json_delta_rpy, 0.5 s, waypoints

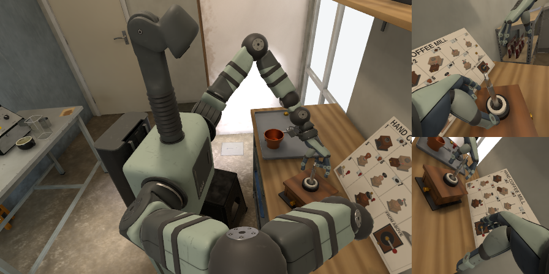R 522 -40 174, 1 0 -100, 56 83 1, 81, tips 13 -10 103, 18 89 104, 3 90 105, -11 90 102. L 461 199 147, -14 -46 -88, -96 30 0, 43, tips 12 -2 104, 12 -78 105, 5 -37 65, -8 -34 56. Base. Camera 328 -438 780, -30 74 -61, 95 29 -12

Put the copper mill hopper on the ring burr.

{"right": {"position": {"x": -0.1, "y": -0.1, "z": 0.2}}, "left": {"position": {"x": -0.1, "y": 0.0, "z": 0.0}, "grip": 1.00, "thumb": {"thumb_x": 0.1, "thumb_y": 32.6, "thumb_z": -15.0}, "index": {"index_x": 5.8, "index_y": -32.6, "index_z": -15.1}, "middle": {"middle_x": -1.9, "middle_y": -71.8, "middle_z": 28.4}, "ring": {"ring_x": -2.2, "ring_y": -72.0, "ring_z": 34.4}}, "base": {"forward": -0.1, "left": 0.0, "turn_left": 0.0}}
